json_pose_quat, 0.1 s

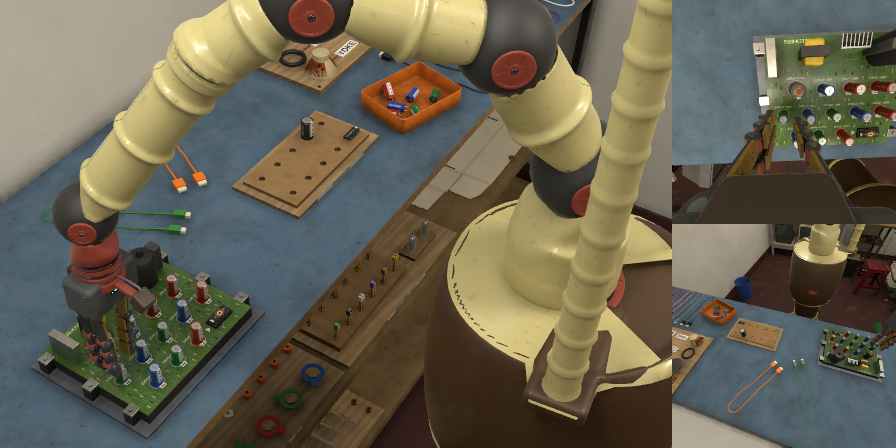R 580 306 851, 1 0 -100, -13 -99 0, 28. Camera -86 982 1961, 31 -66 -69, -90 -44 1
{"arm": {"position": [0.580, 0.306, 0.851], "rotation": [0.002, 0.998, -0.063, 0.004], "gripper": 0.028}}

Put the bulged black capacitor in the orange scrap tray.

{"arm": {"position": [0.589, 0.299, 0.876], "rotation": [0.003, 1.000, -0.030, 0.001], "gripper": 0.035}}
